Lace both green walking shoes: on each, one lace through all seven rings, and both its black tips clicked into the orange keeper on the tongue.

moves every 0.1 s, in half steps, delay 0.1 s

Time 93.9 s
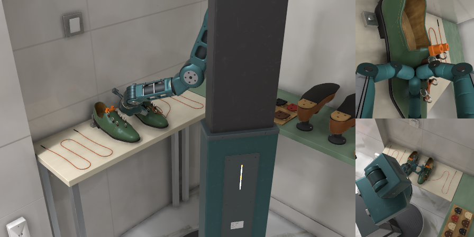C529 R457716662528553580590457497005t500491636i510506637m491505637e513648598

R501502502498500501500t500501500i499499499m501499499
R491504501496494505500t500504497i492495494m508496494
R480504499495490510500t500508493i486492489m513492489
R473504499493486512500t500511491i482490484m518490484
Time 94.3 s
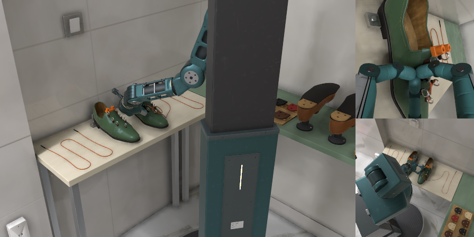C529 R456716661525555580591459500002t500493636i509505637m491505637e514648598

R475502497495486510500t500509493i484491486m515491486
R482500498t500507494i486492488m513492488
R492500498499496503500t500505496i490494492m510494492
Rt500502498i493496495m507496495
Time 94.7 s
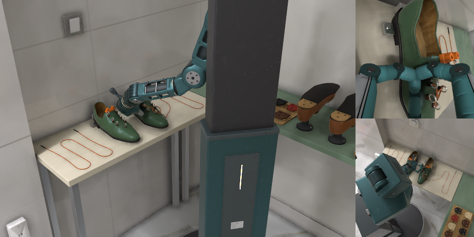C529 R451717661516558580593465507000t500494635i508505636m492504636e515649598

Rt500500499i496498497m504498497
R500500500498500501500
R499498498490494499500
R496494498481488500500
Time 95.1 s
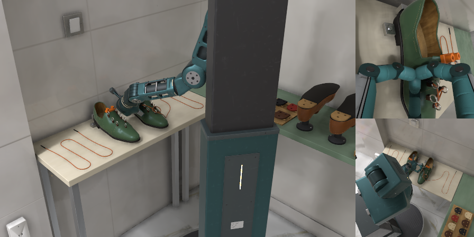C529 R451717661515559579593465508000t500493635i508505637m492505637e516649598

R497492495472480501500
R500492493466474503500
R503494486461468502500
R505496478459460503500t500500501i497499498m502499498
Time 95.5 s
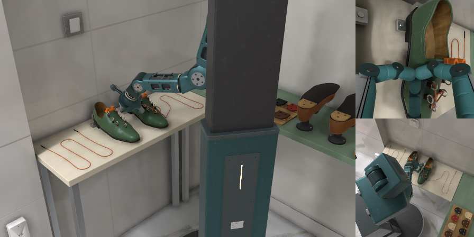C529 R450716659503574567591470529000t500493635i508505637m492505637e521650599

R508498464456448502500t500500501
R511500455456438502500t500500499
R512504445462434503500t500500499
R514508441469436503500
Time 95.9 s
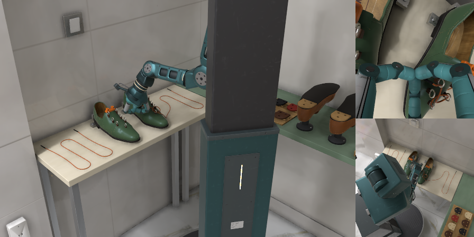C529 R452716651482590539573485567001t500492635i508505637m492505637e526651600

R519514438478442500500
R520514439487446499500
R522518438492450495500
R521516441495454496500
